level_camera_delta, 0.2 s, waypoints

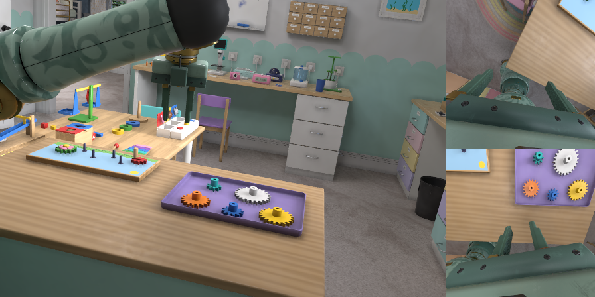R -76 213 904, 0 99 11, 100 0 3, 36. L -609 177 931, 0 100 0, 100 0 4, 110. Base. Camera 456, 3 29 96, 99 -11 0

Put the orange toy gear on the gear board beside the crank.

R528587539507501500500 L498499500500500501500 B500500500
